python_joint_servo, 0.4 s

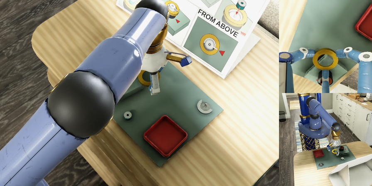R joints 40 46 42 85 -33 61 -152, 575 -121 58, 0 1 -100, -94 33 0, 52, tips 0 -34 139, 29 17 137, -29 17 137. Torso joints 485. Base. Camera 84 -344 933, 44 22 -87, 45 -89 0
arm.servo_j([0.696, 0.809, 0.726, 1.484, -0.572, 1.071, -2.647])
arm.gripper.move(0.052)
arm.move_thumb(0.000, -0.034, 0.139)
arm.move_index(0.029, 0.017, 0.137)
arm.move_middle(-0.029, 0.017, 0.137)
torso.move(0.485)
base.move(0.000, 0.000, 0.000)

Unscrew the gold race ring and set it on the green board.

arm.servo_j([0.687, 0.895, 0.620, 1.410, -0.569, 1.017, -2.343])
arm.gripper.move(0.037)
arm.move_thumb(0.000, -0.025, 0.136)
arm.move_index(0.018, 0.010, 0.132)
arm.move_middle(-0.019, 0.011, 0.133)
